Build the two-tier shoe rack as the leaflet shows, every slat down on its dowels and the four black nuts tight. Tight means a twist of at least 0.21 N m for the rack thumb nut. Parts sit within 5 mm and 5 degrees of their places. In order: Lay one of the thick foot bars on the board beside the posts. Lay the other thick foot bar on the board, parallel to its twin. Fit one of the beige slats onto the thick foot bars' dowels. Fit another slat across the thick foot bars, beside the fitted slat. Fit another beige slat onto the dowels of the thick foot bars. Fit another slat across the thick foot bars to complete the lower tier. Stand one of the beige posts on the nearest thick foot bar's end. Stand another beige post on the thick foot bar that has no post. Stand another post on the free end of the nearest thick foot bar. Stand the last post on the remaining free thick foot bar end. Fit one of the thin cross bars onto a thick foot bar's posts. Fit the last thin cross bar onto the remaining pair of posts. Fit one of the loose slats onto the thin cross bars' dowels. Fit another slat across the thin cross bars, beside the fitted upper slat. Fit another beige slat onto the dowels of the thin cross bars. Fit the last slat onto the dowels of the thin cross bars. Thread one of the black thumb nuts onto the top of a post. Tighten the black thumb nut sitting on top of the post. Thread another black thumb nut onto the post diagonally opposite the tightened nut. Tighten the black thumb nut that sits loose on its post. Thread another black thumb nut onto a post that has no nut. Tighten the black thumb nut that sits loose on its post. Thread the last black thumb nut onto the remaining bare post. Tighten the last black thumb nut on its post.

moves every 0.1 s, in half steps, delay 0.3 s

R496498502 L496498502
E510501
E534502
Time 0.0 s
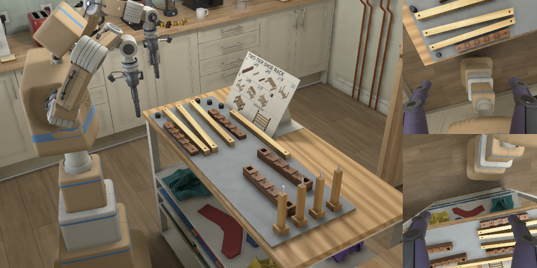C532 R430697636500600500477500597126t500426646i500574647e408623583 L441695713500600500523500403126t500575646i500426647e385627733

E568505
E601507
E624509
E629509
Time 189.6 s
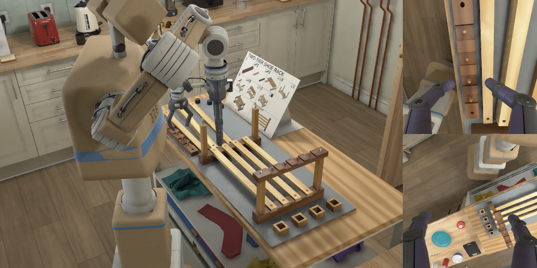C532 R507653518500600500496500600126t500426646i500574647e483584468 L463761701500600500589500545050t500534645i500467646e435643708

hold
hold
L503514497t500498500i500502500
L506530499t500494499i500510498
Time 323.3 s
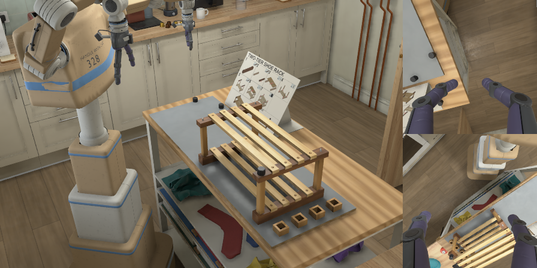C532 R429653615500600500521500598126t500426646i500574647e394584572 L475718839500600500477500597039t500528646i500472647e439639799

L500544452500508500500e465506530
L502558437500510500500e469514521
L503568429498512499500
L505572425498514499500
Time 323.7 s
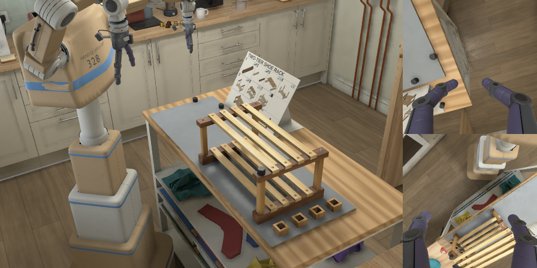C532 R429653614500600500521500598126t500426646i500574647e394584572 L475723835500600500479499598039t500528646i500472647e436638802

L505572425499514497500
L505572425499512497500
L503570429498512499500
L503570429498512499500
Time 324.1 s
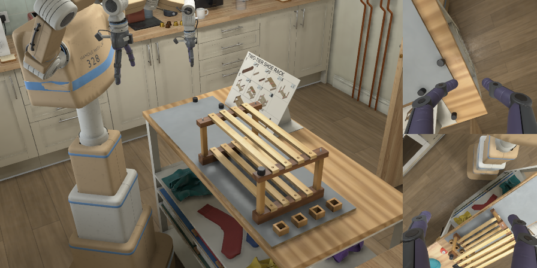C532 R429653614500600500521500598126t500426646i500574647e394584572 L477738821499600501488499599039t500528646i500472647e431642805

L504568432498512499500
L504566434501512498500
L502552446501510498500
L501534463
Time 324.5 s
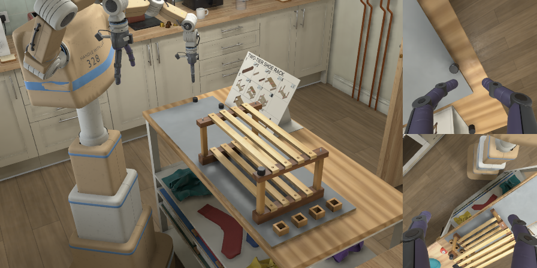C532 R429653614500600500521500598126t500426646i500574647e394584572 L478753806499600500497500600039t500528646i500472647e434649802

L499516482498502499500
L497502492
hold
hold
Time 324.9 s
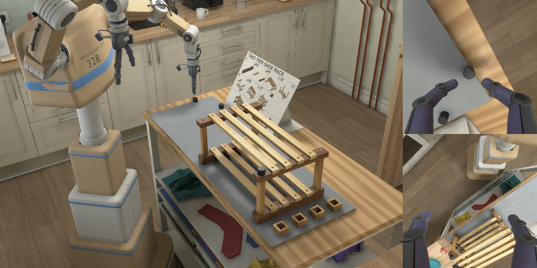C532 R429653614500600500521500598126t500426646i500574647e394584572 L480764797500600500503500600039t500528646i500472647e439656796

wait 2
L498496499
hold
L498494499
hold
L496496498
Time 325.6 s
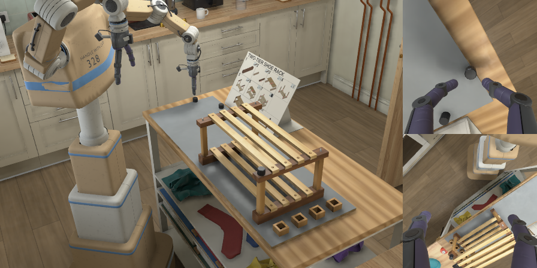C532 R429653614500600500521500598126t500426646i500574647e394584572 L480764797500600500503500600039t500528646i500472647e439656796

hold
L496504498
L496516498
L496532498
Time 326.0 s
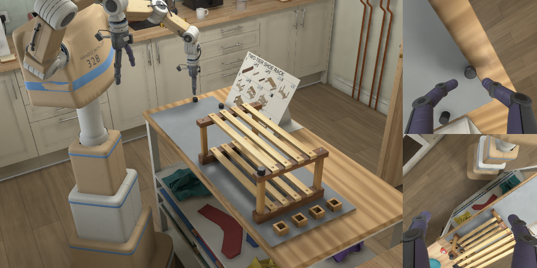C532 R429653614500600500521500598126t500426646i500574647e394584572 L480764797500600500503500600039t500528646i500472647e439656796

L498546499
L498546499
L496536498
L496520498
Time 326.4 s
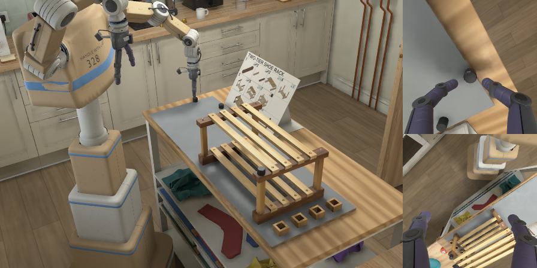C532 R429653614500600500521500598126t500426646i500574647e394584572 L480769797500600499503501600039t500528646i500472647e440659794

hold
hold
hold
Lt500495500i500505500
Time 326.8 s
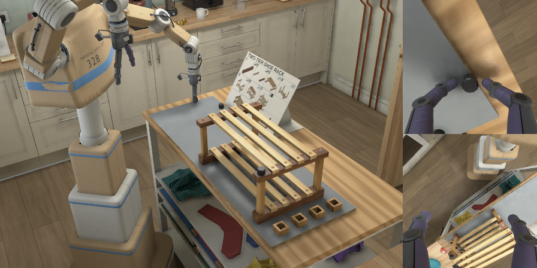C532 R429653614500600500521500598126t500426646i500574647e394584572 L480777797500600499503501600039t500528646i500472647e441666789

hold
Lt500495500i500505500
Lt500495500i500505500
Lt500495500i500505500
Lt500495500i500505500
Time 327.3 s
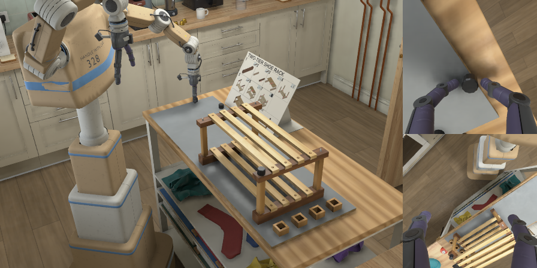C532 R429653614500600500521500598126t500426646i500574647e394584572 L480777797500600500503500600033t500525646i500475647e441666789

Lt500499500i500502500
Lt500488495i500519492
Lt500476488i500536481
Lt500468482i500546470
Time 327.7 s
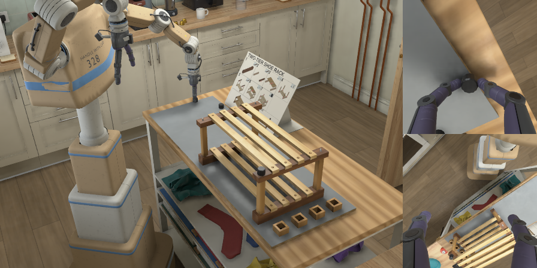C532 R429653614500600500521500598126t500426646i500574647e394584572 L480777797500600500503500600024t500520646i500479647e441666789

L497490497i500544471
L497478497t500469483i500545471
L501460492500490500500
L512440483500476500500
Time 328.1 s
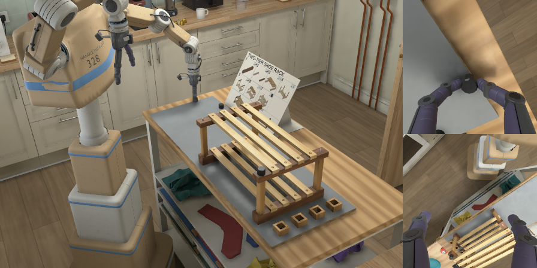C532 R429653614500600500521500598126t500426646i500574647e394584572 L480777797500600500503500600020t500518645i500481646e441666789

L521426472500458500500
L532420462500440500500
L538420455500428500500
L539420452499426502500
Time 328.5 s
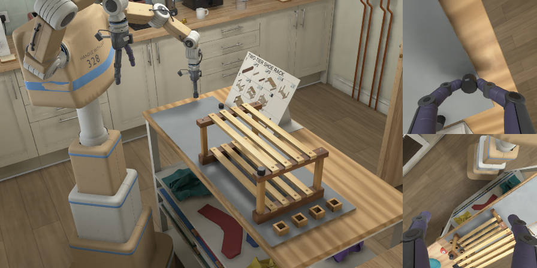C532 R429653615500600500521500598126t500426646i500574647e394584572 L482768795500600500491500600020t500518645i500481646e441661792

L538420454499426502500e532470473
L538420454499424502500
L539420452500424500500
L538420454500424500500e536466459
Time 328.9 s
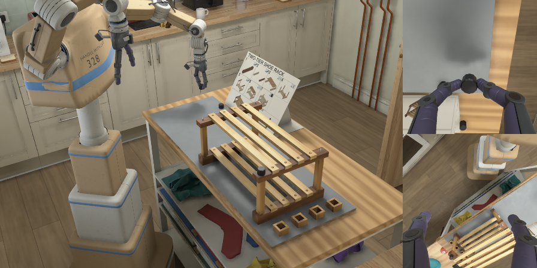C532 R429653614500600500521500598126t500426646i500574647e394584572 L490751786500600500443500582020t500518645i500481646e443654792

L539418452500424500500e542454451
L539420452499424502500e542450440
L539420452499424502500e541450433
L538420455502426501500e537450427
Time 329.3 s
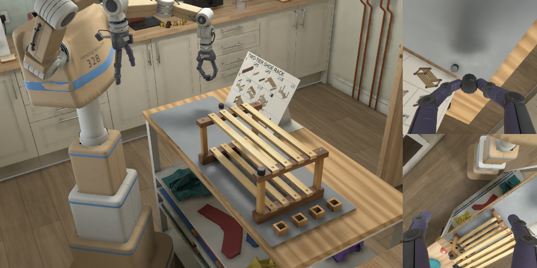C532 R429653615500600500521500598126t500426646i500574647e394584572 L499735776501600500408501540020t500518645i500481646e449647787

L531428459502436501500e533460427
L523444469500450500500e522470436
L511468481500470500500
L502484490503486499500
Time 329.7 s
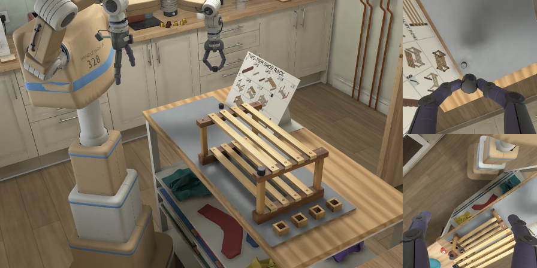C532 R429653614500600500521500598126t500426646i500574647e394584572 L507721768500600500400500494020t500518645i500481646e456636775

hold
hold
hold
L494496499
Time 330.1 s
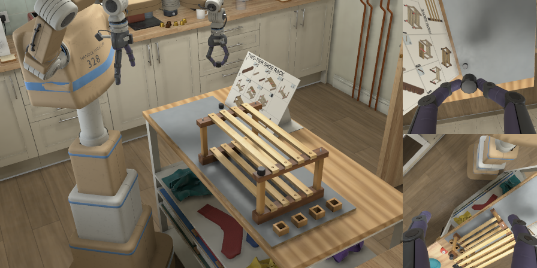C532 R429653614500600500521500598126t500426646i500574647e394584572 L512713764500600500405500469020t500518645i500481646e459632766

B501500499
B505496489
B512489472
L497498492500500500500 B519483457
L498496488 B522480449
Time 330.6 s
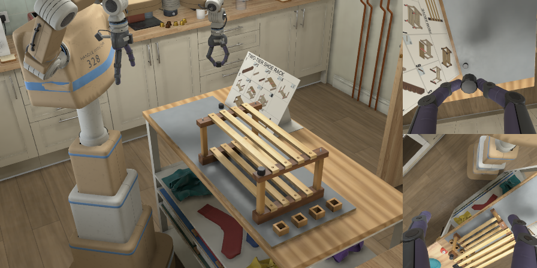C532 R429653614500600500521500598126t500426646i500574647e394584572 L512713763500600500405500469020t500518645i500481646e459632766

B521480451
B516485464
B509493481
B507495484
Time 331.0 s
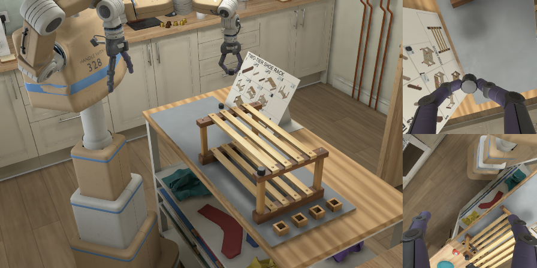C532 R427653597499600500533500594126t500426646i500574647e388585562 L528713735500600500402500481020t500518645i500481646e474632747

B513491471
B521487456
B524485449
B523485451
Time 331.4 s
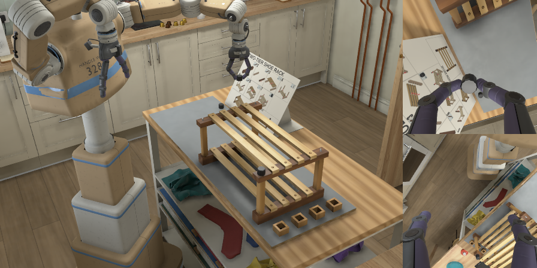C532 R423652591500600500540500592126t500426646i500574647e382584556 L535713721500600500401500488020t500518645i500481646e483632736

B518488463
B509494482
hold
hold
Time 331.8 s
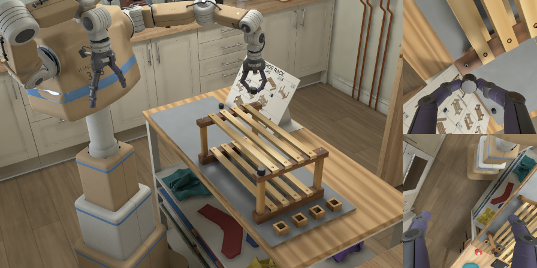C532 R421653573499600501552500585126t500426646i500574647e374585547 L548714686500600501400500502020t500518645i500481646e497632709

hold
hold
hold
hold
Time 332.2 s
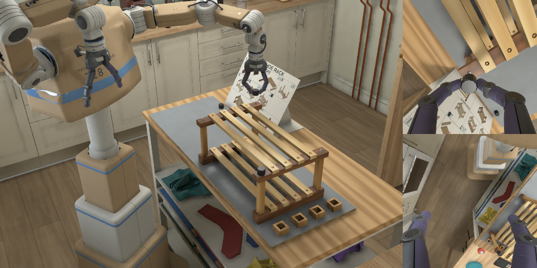C532 R418652574500600500554500584126t500426646i500574647e371584545 L548713685500600500400500504020t500518645i500481646e500632706

hold
hold
hold
hold
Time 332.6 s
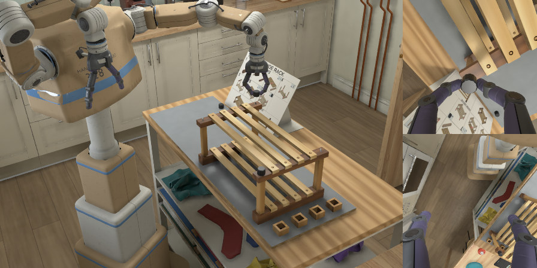C532 R419653572500600500554500584126t500426646i500574647e371584545 L549713683500600500400500504020t500518645i500481646e500632704

L494500500
L494504502
L494506504
L494508504
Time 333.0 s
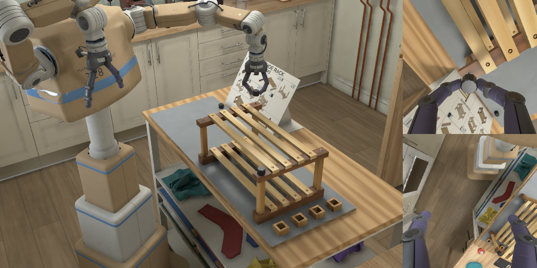C532 R419653573500600500554500584126t500426646i500574647e371584545 L549713684500600500400500504020t500518645i500481646e500632705

L494508504
L492508503e500504498
L494508504e500500498
L494508504
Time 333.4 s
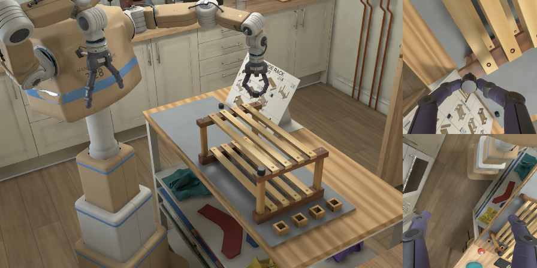C532 R419653573500600500554500584126t500426646i500574647e371584545 L549715685500600500400500504020t500518645i500481646e500633705

L494508502
L494508504
L494508504
L494508502
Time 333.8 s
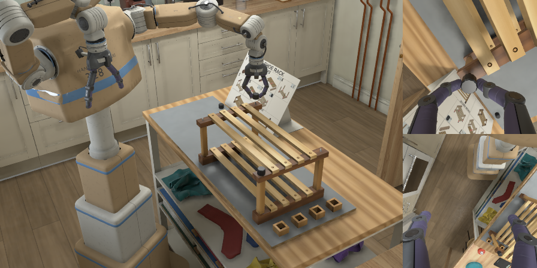C532 R419653573500600500554500584126t500426646i500574647e371584545 L549718686500600500400500504020t500518645i500481646e500633706

L494508502
L494506500t500470484i500545470
L494506500
L494506500
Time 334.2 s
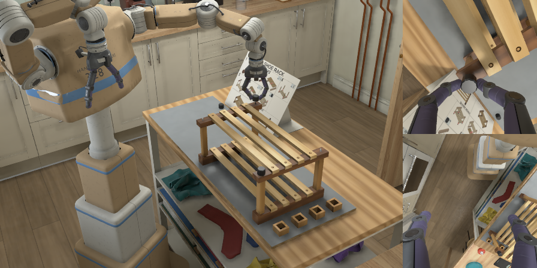C532 R419653573500600500554500584126t500426646i500574647e371584545 L549720686500600500400500504020t500518645i500481646e501635707

L494504502
L494504500
L494504500
L494502500
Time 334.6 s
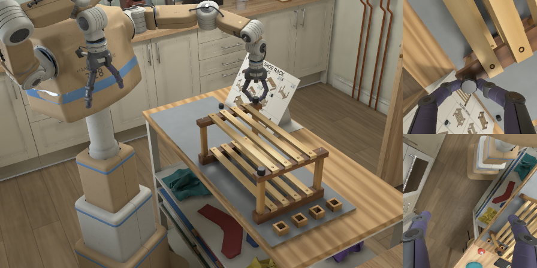C532 R419653573500600500554500584126t500426646i500574647e371584545 L548722686500600500400500504020t500518645i500481646e501636706

L494500502
L494500502
hold
hold
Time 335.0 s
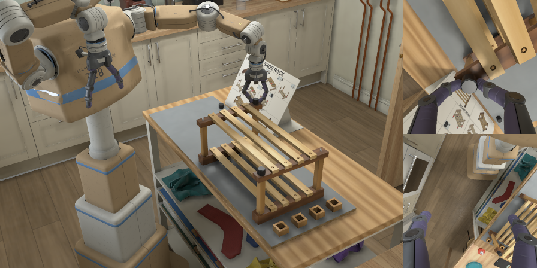C532 R419653573500600500554500584126t500426646i500574647e371584545 L549724686500600500400500504020t500518645i500481646e501637706

hold
L494500502500544500500
L494500502500588500500
L496500502500608500500
L496500502500612500500
L496500502500612500500e499500490
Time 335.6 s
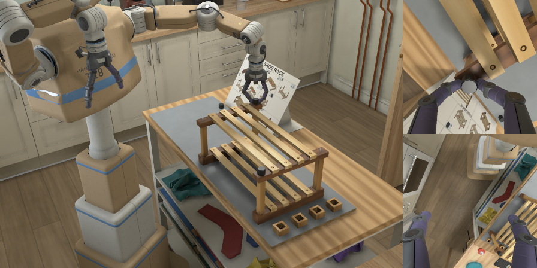C532 R419653573500600500554500584126t500426646i500574647e371584545 L548724686500600500401500515020t500518645i500481646e501637707

L496500502500610500500
L496500502500610500500e497508488
L496500500502610500500
L496500500502612500500e501508484
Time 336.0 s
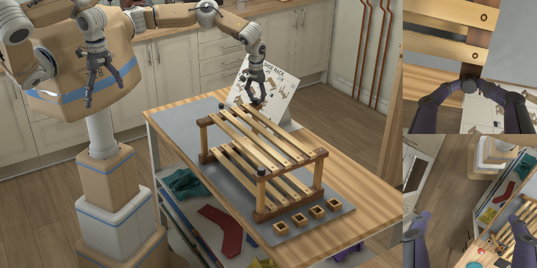C532 R419653573500600500554500584126t500426646i500574647e371584545 L549724686500600500441500580020t500518645i500481646e501635707

L496500500500610500500e501508488
L496500502500612500500e501508490
L496500502500612500500e503506490
L494500500500610500500e501506490
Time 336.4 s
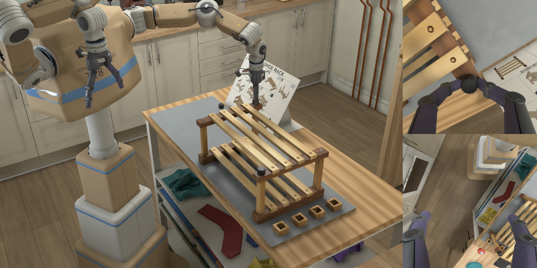C532 R419653573500600500554500584126t500426646i500574647e371584545 L549724686500600500515500599020t500518645i500481646e501635706

L494500500500610498500e500508494
L496500500500610498500
L496500502500610500500e501502490
L494500500500608500500e497510490
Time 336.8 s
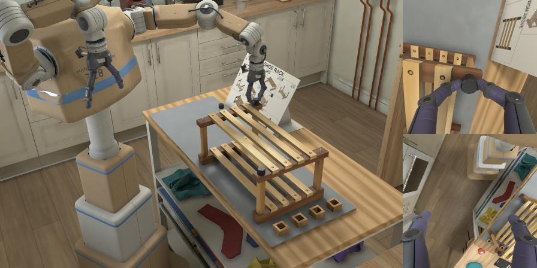C532 R419653573500600500554500584126t500426646i500574647e371584546 L549724686499600500582501557020t500518645i500481646e500635705

L494500500500608498500
L494500500500610498500e500506496
L494500502500612500500
L494500500500612500500e499504492
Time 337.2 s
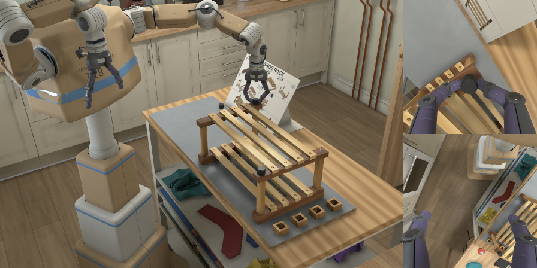C532 R419653573500600500554500584126t500426646i500574647e372584545 L549724686499600500598500482020t500518645i500481646e501635705

L494500500500612500500e501504492
L494500502500612500500e502504494
L494500502500608500500e502502494
L494500502500608500500
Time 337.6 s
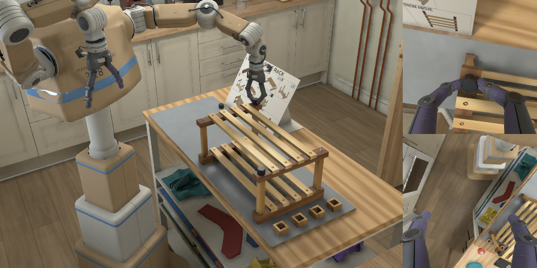C532 R419653573500600500554500584126t500426646i500574647e372584545 L549724686500600500556500417020t500518645i500481646e501635706

L494500502500600500500
L494500500500568500500
hold
hold
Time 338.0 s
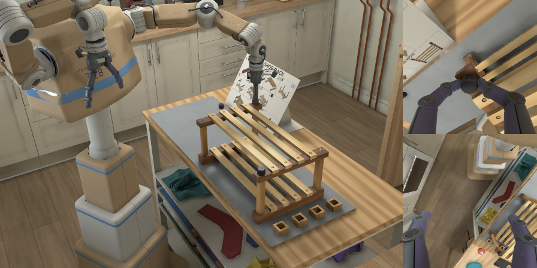C532 R419653573500600500554500584126t500426646i500574647e371584546 L549724686500600500481500402020t500518645i500481646e500634706

L496500502498500500500
hold
hold
L496496500500500500500
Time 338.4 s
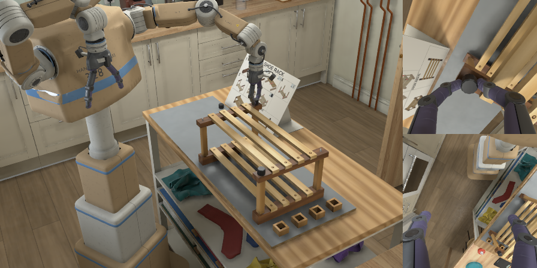C532 R419653573500600500554500584126t500426646i500574647e371584545 L548724685500600500452500412020t500518645i500481646e500632706

hold
hold
hold
hold
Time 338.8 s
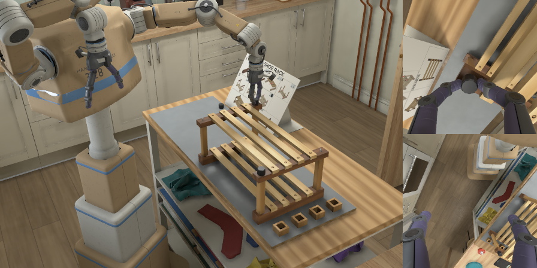C532 R419653573500600500554500584126t500426646i500574647e371584545 L549724686500600500452500412020t500518645i500481646e500632706

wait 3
Lt500471485i500543473
Lt500485494i500523490
Lt500501500i500500501
Lt500502500i500498500
Lt500504500i500496500
hold
hold
Lt500502500
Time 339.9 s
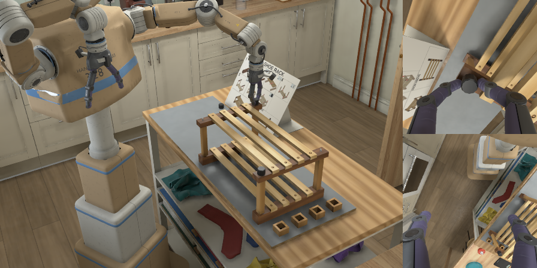C532 R419653573500600500554500584126t500426646i500574647e371584545 L549724686500600500452500412025t500520645i500479646e500632706

Li500498500
L494496500500472500500t500502501
L494498500500428500500t500502501
L494500502500400500500e499532490
L494500502500392500500
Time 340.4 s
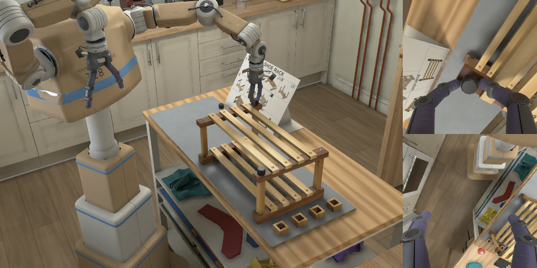C532 R419653573500600500554500584126t500426646i500574647e371584545 L549724685500600500453500412031t500524645i500476646e500632706

L494498502500390500500
L494496500502390500500
L494496502502392500500e501510482
L494496500500390500500
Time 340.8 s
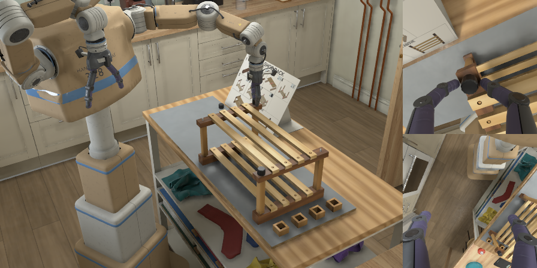C532 R419653573500600500554500584126t500426646i500574647e371584545 L549725686500600499523499403033t500525646i500475646e501637706

L494496500500392500500e499500490
L492498501500390500500
L492496501500392500500e498504494
L494496502500390500500e499502490
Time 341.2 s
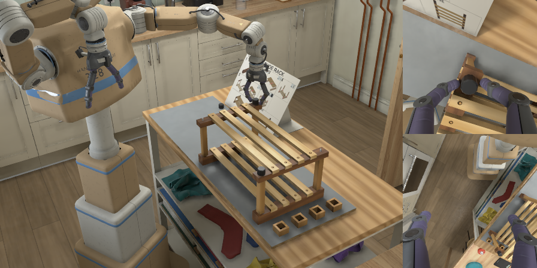C532 R419653573500600500554500584126t500426646i500574647e371584545 L549724686500600500586500449033t500525646i500475646e501639705

L494496500500392500500
L494496500500390500500e499504490
L492496501500392500500e498502494
L494496500500394500500e499500490
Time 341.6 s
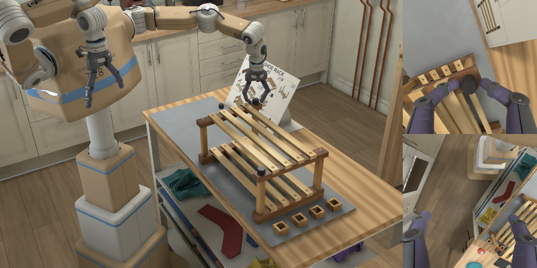C532 R419653573500600500554500584126t500426646i500574647e371584545 L549724686500600500599500515033t500525646i500475646e501638705

L494498502500392500500
L492496499500390500500e499504492
L492496501500390500500e498500494
L494496500500390500500e499498490
